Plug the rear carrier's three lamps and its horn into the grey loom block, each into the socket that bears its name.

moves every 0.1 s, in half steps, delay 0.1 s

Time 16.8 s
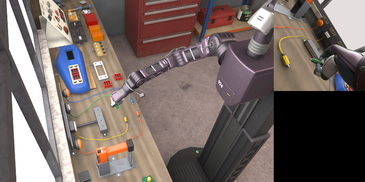C549 R481783468471596505423480439002t515528590i515548591m506538553r492535547l482535543e567735515

R483494471526486523500
R483494471526486523500
R483494471525486524500
R482494472525486524500
R482496472526486523500
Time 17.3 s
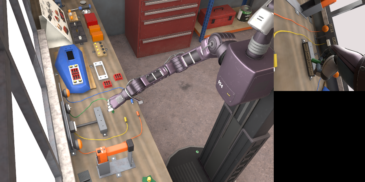C549 R475781462451585520436481426002t515528590i515548591m506538553r492535547l482535543e565739507

R480498471526486523500
R478498475526486523500
R479502478526484523500
R476504481525484524500
R474506484527484526500
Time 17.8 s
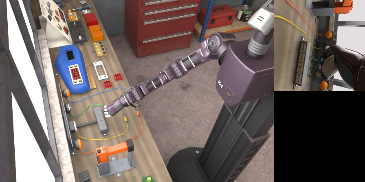C549 R468780455429564531452489413002t515528590i515548591m506538553r492535547l482535543e563742499

R473508486521488520500
R474508489512494512500
R482506491
R493502496502500501500
hold
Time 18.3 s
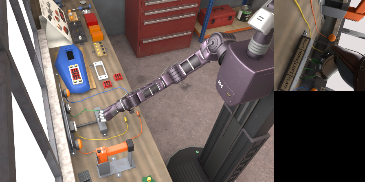C549 R461782452418547533461496408002t515528590i515548591m506538553r492535547l482535543e560743491

hold
hold
hold
R501504498
R501510498499500502500
R504512498
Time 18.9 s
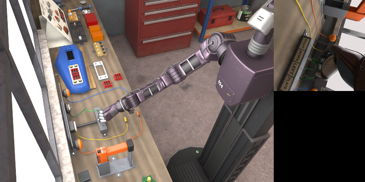C549 R461783452418547533461497408002t515528590i515548591m506538553r492535547l482535543e560743491

R504514498
R501512498
R501510498
hold
Rt501509496i502491495r499501500
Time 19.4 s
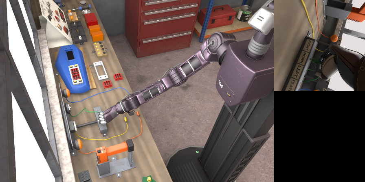C549 R461786452418547532461496408002t514528590i515548591m506538553r492535547l482535543e561744488

Rt502510495i502489494
Rt502512494i502488493
Rt502513494i501487492
Rt502515493i500485491
Rt502515492i501484490
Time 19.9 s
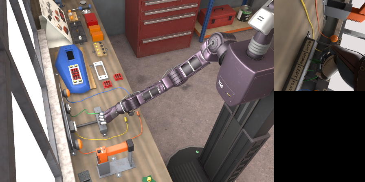C549 R461786451418547532461496408001t514529589i517548591m506538553r491536547l482535543e561744488

R502504501497500501500t504517490i503482488
R502506504493500500500t503518490
R503508507490500501500
R501512505
R502516504
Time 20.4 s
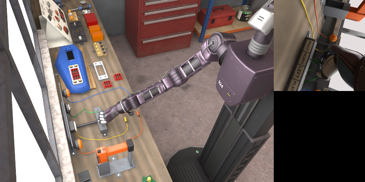C549 R461786452417547530462492408001t513529589i515548591m506538553r491536547l482535543e562745488

R502518504
R501520505
R501522505
R503524507
hold
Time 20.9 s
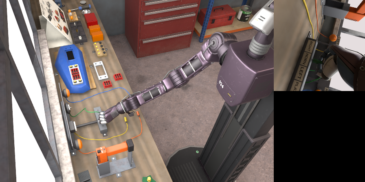C549 R461787452417547529462489408001t512529589i515548591m506538553r491536547l482535543e562745486

R500514504
R502508504
R501502503
R502498501
R500494500
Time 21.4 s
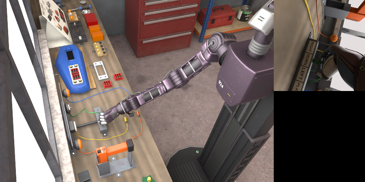C549 R461788452417548529462490408001t512530589i515548591m506538553r491536547l482535543e562745486

Rt504518489i504481487
R502494501
hold
hold
Rt504518489
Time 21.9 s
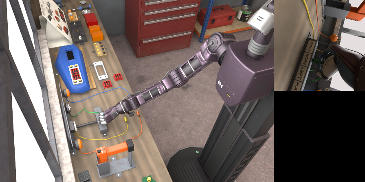C549 R461788452417548530461490408001t513529590i516548591m506538553r491536547l482535543e562745487

Rt503514492i503486491m500500502r500499501l500500501
Rt502504498i501497497m500500505r500498503l501499503
Rt501495501i499506500m500498507r501497505l501498506
Rt501494502i499508500m500499507r500499506
R501498498t500493501i498507500
Rt500497500r500501503
Ri500501500l500500501
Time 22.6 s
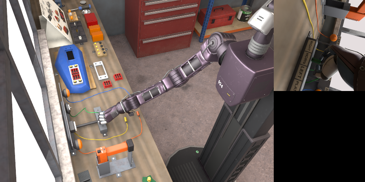C549 R461787452417548530461490408010t515523591i514556591m506536561r492534554l482533549e562745487

R504498498r500500501
R513492494i500499500
R527486491
R539482493499506497500
R548482499496512495500
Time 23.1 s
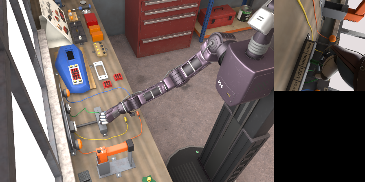C549 R463786451417548530461490408011t515523590i514556591m506536562r492534555l482533550e565746489

R552486506494520491500
R554490512493528489500
R553492516493532489500
R554494519491532488500
R553494521491532488500
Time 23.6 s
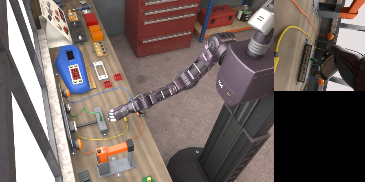C549 R477783454429557542443489419011t515523590i514556591m506536562r492534555l482533550e578751488

R551494519491532488500e537508490
R551494517493532489500e529504499
R552496518493532489500e524502503
R552494518491532488500e517502510
R551494519492532486500e517502506
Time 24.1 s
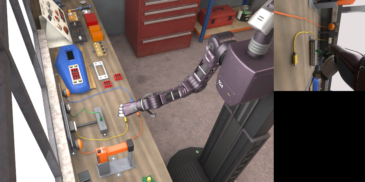C549 R492782460451568555420491440011t515523590i514556591m506536562r492534555l482533550e588753486

R551494519492532486500e523504488
R551498519491532488500
R548510517493528489500
R545524515495524490500
R530538511497516493500
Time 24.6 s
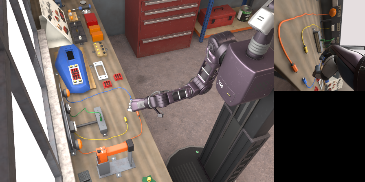C549 R507782466477577559406498466011t515523590i514556591m506536562r492534555l482533550e595754484

R516550505
R505548499500500500500e500498512
R501540498e490496524
R501524498e490498517
R501508498
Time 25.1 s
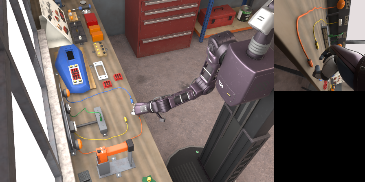C549 R512793468483579559404500472011t515523590i514556591m506536562r492534555l482533550e598754485

hold
hold
R499512497e491498511
R500526500e484496518
R500528500e487498513
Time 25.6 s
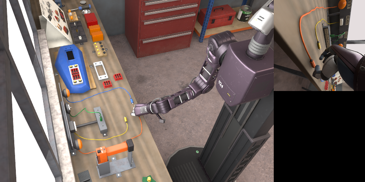C549 R512795468483579559404500472011t515523590i514556591m506536562r492534555l482533550e597754486

R501522498
R500516496
R500512496
R501506498
hold
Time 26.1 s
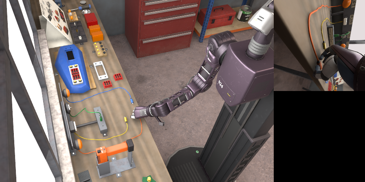C549 R512801468483579559404500472011t514522590i514556591m506536562r492534555l482533550e595753487

hold
Rt501505501i501496501
hold
Rt501504500i501495500
Ri501495500
Ri500495500
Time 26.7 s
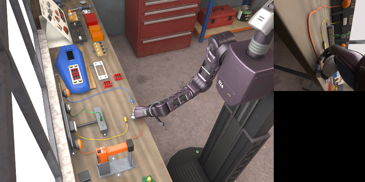C549 R511801468482579559404499472006t514526591i515554592m506536562r492534555l482533550e595753488

Rt500497500i500495500
Ri500495500
Rt501504498i501495498r500500499l500500499
Rt502512495i502491494m500500498r500500497l500500498
Rt502517492i503487491m500500497l501500498
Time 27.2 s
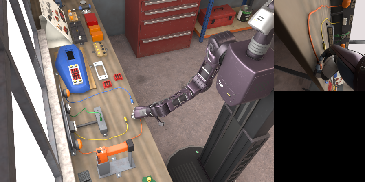C549 R511801468482579559404499472004t514525590i515548591m506536562r492534555l482533550e595753488

R503500499t502515493r500500498l501501498
R503494499t502516493i503486492m500500497r500500498l501501498
R500486500t502514494i503487493r500500498
R500480500t501508496i502491496m500500497r500500498l500500498
R501476498t500506497i501493496r500500498l500500498
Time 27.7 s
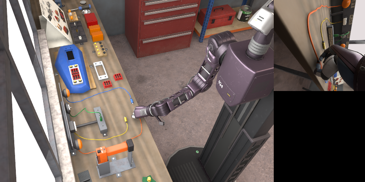C549 R512800468483579559404500472002t515528590i515549591m506536558r492534551l483534547e595753488

R501474498m500500497r500500498
R501480498i501493496r500500498l500500498
R499490497m500500498r500501498
hold
hold
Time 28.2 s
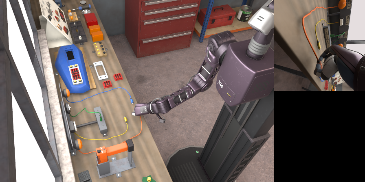C549 R512795468483579559404500472002t514527590i515548591m506537554r492534549l482534544e595753489

R501500498m500501499r500501499l500501499
hold
R501496498497500501500
R498482499486506503500
R493468500475512506500
R484466500470516507500
R475470499470516507500
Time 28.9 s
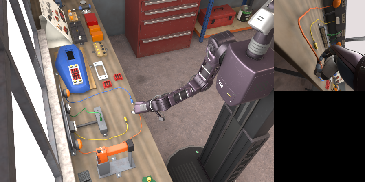C549 R511791468483584552403495477003t514527590i515548591m506537553r492535547l482534543e596753489

R469478497470516507500
R464484497467516508500
R463488496467516508500e475496506
R463490496469516509500e471494517
R462492498469516509500
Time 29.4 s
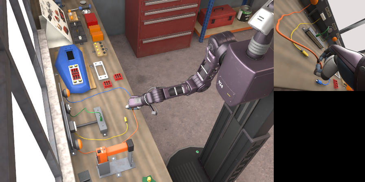C549 R503786467484594529401485493003t514527590i515548591m506537553r492535547l482534543e592753488

R462494498469514509500
R463492496469514509500
R464492497467516508500
R464494497468516506500e479496499
R464496497470516507500e476494509
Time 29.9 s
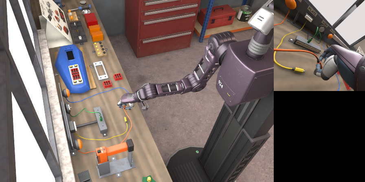C549 R492784465478597500404478516003t514527590i515548591m506537553r492535547l482534543e587753487

R463494496469516509500e478496501
R463494496469516509500
R463494496469516509500
R465496495469516509500e480498495
R465496495467516508500e477494503
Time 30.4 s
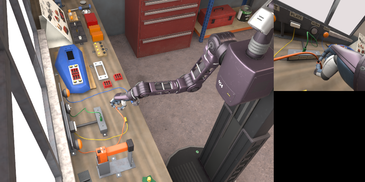C549 R481783464469592475409479537003t514527590i515548591m506537553r492535547l482534543e581752485

R464496497468516506500e478494494
R463494496469516509500e479496485
R464496494469516509500e478496487
R465498493469516509500e476494493
R465502493469516509500e474492493
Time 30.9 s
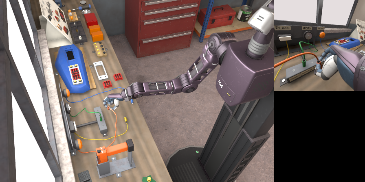C549 R470781462457578454418487555003t514527590i515548591m506537553r492535547l482534543e575751483

R466506491468516506500e474492489
R467506489470514507500
R471508490480510506500
R477508491
R488504493497502501500
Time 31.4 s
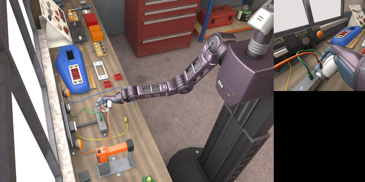C549 R460783460446561442426498567003t514527590i515548591m506537553r492535547l482534543e568749479

hold
hold
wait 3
R503500499
hold
hold
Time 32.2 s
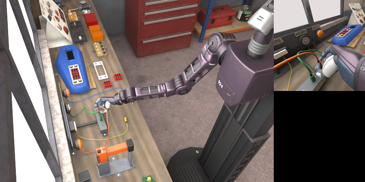C549 R459783459445560441427499568003t514527590i515548591m506537553r492535547l482534543e566748478

hold
R501504498
R501510498
R501512498
R501512498
R501512498
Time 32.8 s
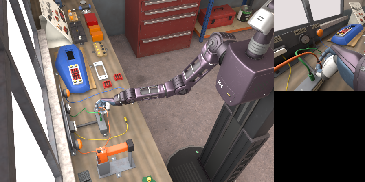C549 R459786459445560441427499568003t514527590i515548591m506537553r492535547l482534543e566748478

R501510498
Rt501507497r499501500l500501500
Rt501509496i502491495
Rt501511495i502490494
Rt501512494i502488493
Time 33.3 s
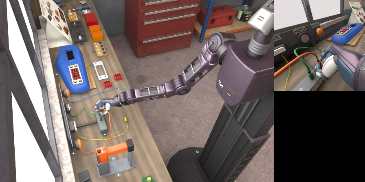C549 R459787459445559441427499568003t515527590i516548591m506537553r491536547l481535543e565747477

Rt501514493i503487492
Rt501517490i503484489
R502506497502500501500t501518489i503483488
R502508497503500502500i504483488
R504510498
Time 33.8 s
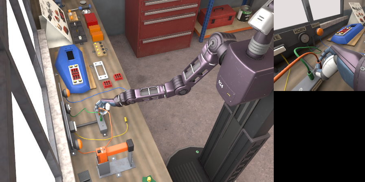C549 R459787459444559442427498568003t515527590i516548591m506537553r491536547l481535543e565748477

R502514497
R502518497
R503518495
R505518496
R505520496
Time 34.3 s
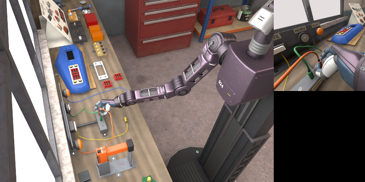C549 R458788459444559442427497568002t516529589i516548591m506537553r491536547l481535543e565747476

R505522496t500516492
R507524497
hold
Rt500516492
R505514499
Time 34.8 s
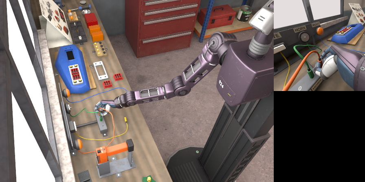C549 R458789458443559442427496568000t517530588i516548591m506537553r491536547l481535543e564747475

R504508500
R504502500
R503498502
R503498502
R504498500
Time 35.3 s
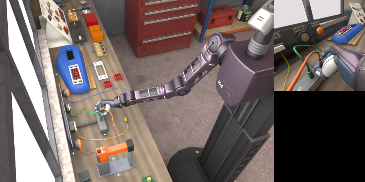C549 R458789459444560442427497568000t517530588i515548591m506537553r491536547l481535543e565748476

hold
R503498499
hold
hold
R503498499507500500500t501517490i504482487
